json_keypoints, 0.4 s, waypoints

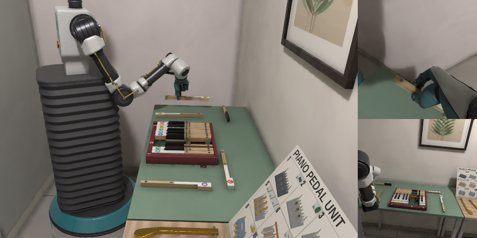R 474 -153 67, 2 3 -100, 43 90 4, 8, tips 15 35 124, 24 58 125, 7 58 125, -10 40 59, -21 40 53. Base. Camera -153 -1617 665, 36 83 -42, 92 -39 2
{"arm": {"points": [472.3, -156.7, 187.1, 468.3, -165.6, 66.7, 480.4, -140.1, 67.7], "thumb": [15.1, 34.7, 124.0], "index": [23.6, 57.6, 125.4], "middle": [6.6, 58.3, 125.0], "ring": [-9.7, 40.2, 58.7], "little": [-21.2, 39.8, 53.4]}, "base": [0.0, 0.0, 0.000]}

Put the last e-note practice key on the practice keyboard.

{"arm": {"points": [472.2, -156.2, 199.7, 469.8, -161.2, 79.4, 478.4, -143.2, 80.2], "thumb": [17.0, 48.6, 119.2], "index": [23.0, 50.6, 122.8], "middle": [6.1, 52.0, 122.2], "ring": [-9.7, 41.2, 56.5], "little": [-21.1, 40.6, 52.0]}}
